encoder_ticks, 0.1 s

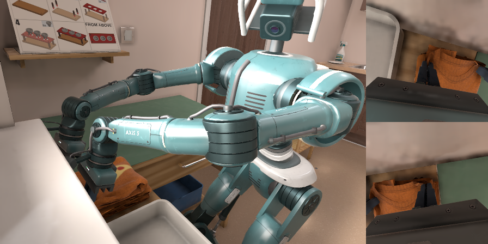R joints 78 22 -83 62 76 -66 21, 646 -116 68, 30 18 -94, 34 -94 -7, 3. L joints 91 10 -106 71 78 -68 83, 585 31 70, 32 4 -95, 28 -96 6, 4. Torso joints 351. Base. Camera 585 549 516, -40 -83 -39, -91 41 7
2932,2300,1100,2751,2909,1298,2288,3,3080,2165,837,2861,2932,1271,2993,4,351,0,0,2048

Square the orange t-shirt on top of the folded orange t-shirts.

2930,2299,1102,2749,2906,1307,2288,0,3081,2166,835,2867,2925,1273,3006,0,351,0,0,2048
